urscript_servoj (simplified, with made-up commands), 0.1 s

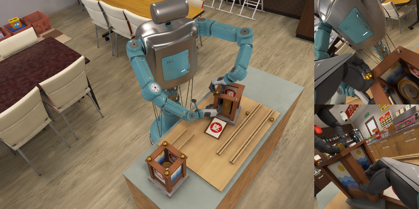R joints 73 9 -120 60 28 34 122, 433 121 932, -56 75 -34, 80 60 -1, 18, tips 16 29 124, 21 62 125, 4 63 125. L joints 99 30 -104 81 133 -84 -100, 429 128 1054, 1 1 -100, 81 59 1, 18, tips 14 -32 123, 23 -65 125, 6 -64 124. Torso joints 382. Base. Camera 1279 -565 2101, -65 22 -73, 42 90 -10
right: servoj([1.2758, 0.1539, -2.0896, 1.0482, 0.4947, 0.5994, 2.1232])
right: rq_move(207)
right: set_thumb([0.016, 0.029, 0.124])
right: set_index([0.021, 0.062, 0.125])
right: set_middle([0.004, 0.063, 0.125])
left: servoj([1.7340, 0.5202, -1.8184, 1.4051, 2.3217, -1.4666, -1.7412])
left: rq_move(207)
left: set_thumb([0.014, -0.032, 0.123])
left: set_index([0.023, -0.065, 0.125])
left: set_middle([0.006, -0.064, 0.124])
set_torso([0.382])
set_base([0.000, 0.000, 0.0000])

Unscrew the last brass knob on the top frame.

right: servoj([1.2764, 0.1551, -2.0898, 1.0501, 0.4951, 0.5995, 2.1239])
right: rq_move(246)
right: set_thumb([0.018, 0.049, 0.118])
right: set_index([0.020, 0.048, 0.120])
right: set_middle([0.004, 0.056, 0.122])
left: servoj([1.7886, 0.6860, -1.8778, 1.6187, 2.3088, -1.1284, -1.3311])
left: rq_move(248)
left: set_thumb([0.016, -0.046, 0.119])
left: set_index([0.022, -0.057, 0.123])
left: set_middle([0.006, -0.057, 0.122])
set_base([0.000, 0.000, 0.0002])
